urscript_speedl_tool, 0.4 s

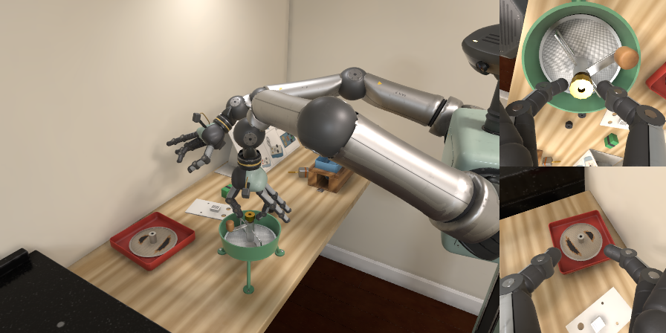R -195 533 1030, -67 58 -47, -59 -4 80, 50, tips 0 -35 145, 23 102 129, 0 33 146, -23 103 129. L -5 593 847, -1 100 0, -98 -1 18, 33, tips 0 26 144, 23 -102 130, 0 -25 146, -23 -101 131. Camera 771, 0 47 88, 100 1 0

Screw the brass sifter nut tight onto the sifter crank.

speedl(in_tool([0.000, 0.000, 0.000, 0.00, 0.00, 0.00]), a=5) # right
rq_move(154) # right
set_thumb([0.000, 0.000, 0.000]) # right
set_index([0.000, 0.000, 0.000]) # right
set_middle([0.000, 0.000, 0.000]) # right
set_ring([0.000, 0.000, 0.000]) # right
speedl(in_tool([0.001, 0.000, 0.000, -0.01, 0.00, -2.18]), a=5) # left
rq_move(189) # left
set_thumb([0.000, 0.000, 0.000]) # left
set_index([0.000, 0.000, 0.000]) # left
set_middle([0.000, 0.000, 0.000]) # left
set_ring([0.000, 0.000, 0.000]) # left
